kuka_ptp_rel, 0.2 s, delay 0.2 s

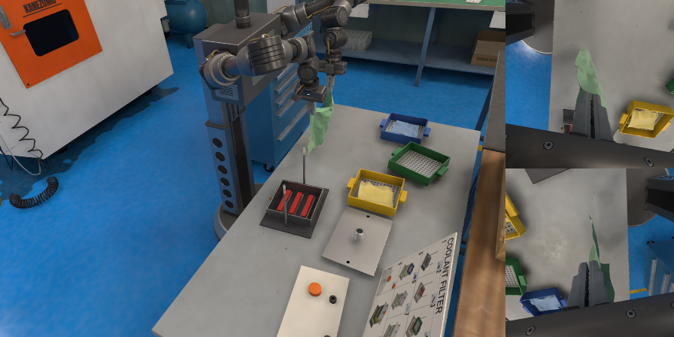R joints 120 26 -108 130 -58 15 -75, 404 -113 285, 0 21 -98, -100 -1 0, 2. L joints 114 22 -100 128 -63 14 110, 402 79 284, 0 -21 -98, 100 0 0, 2. Torso joints 797. Base. Camera 874 -1262 1041, -43 63 -64, 86 50 -9

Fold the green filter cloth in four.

R: GRIP(0.0)
L: GRIP(0.8)
